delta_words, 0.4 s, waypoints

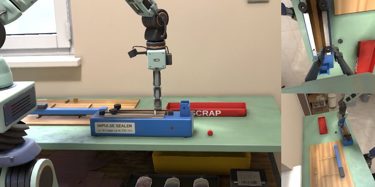R 39 401 1539, -1 100 1, 2 -1 100, 30. Base. Camera 504, -1 23 97, 100 5 0

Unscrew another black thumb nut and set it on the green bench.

R left 1 down 1 away 1 tipnear 1 cw 52
